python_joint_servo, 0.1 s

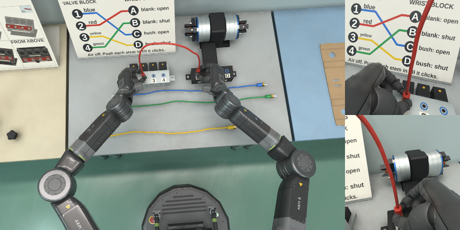R joints 75 27 -72 78 26 -48 103, 719 -81 912, 42 55 -72, 87 -46 15, 1, tips 18 35 123, 17 58 126, 7 45 63, -10 44 55, -22 42 51. L joints 96 35 -103 77 48 -34 111, 718 149 916, 35 -57 -75, -88 -47 -5, 1, tips 18 -36 124, 16 -59 126, 6 -45 62, -10 -43 55, -22 -42 51. Torso joints 237. Base. Camera 322 60 1949, 22 -2 -98, -7 -100 0
right.servo_j([1.304, 0.477, -1.249, 1.354, 0.462, -0.834, 1.793])
right.gripper.move(0.001)
right.move_thumb(0.018, 0.035, 0.123)
right.move_index(0.017, 0.058, 0.126)
right.move_middle(0.007, 0.045, 0.063)
right.move_ring(-0.010, 0.044, 0.055)
right.move_little(-0.022, 0.042, 0.051)
left.servo_j([1.668, 0.619, -1.792, 1.337, 0.835, -0.602, 1.932])
left.gripper.move(0.001)
left.move_thumb(0.018, -0.036, 0.124)
left.move_index(0.016, -0.059, 0.126)
left.move_middle(0.006, -0.045, 0.062)
left.move_ring(-0.010, -0.043, 0.055)
left.move_little(-0.022, -0.042, 0.051)
torso.move(0.237)
base.move(0.000, 0.000, 0.000)

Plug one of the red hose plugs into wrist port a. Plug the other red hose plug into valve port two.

right.servo_j([1.309, 0.478, -1.247, 1.358, 0.470, -0.843, 1.786])
right.gripper.move(0.000)
right.move_thumb(0.018, 0.063, 0.111)
right.move_index(0.021, 0.028, 0.110)
right.move_ring(-0.011, 0.043, 0.056)
right.move_little(-0.021, 0.042, 0.051)
left.servo_j([1.669, 0.621, -1.792, 1.341, 0.837, -0.603, 1.932])
left.gripper.move(0.000)
left.move_thumb(0.020, -0.065, 0.111)
left.move_index(0.021, -0.030, 0.112)
left.move_ring(-0.010, -0.043, 0.056)
left.move_little(-0.021, -0.042, 0.051)
base.move(0.000, 0.000, -0.001)
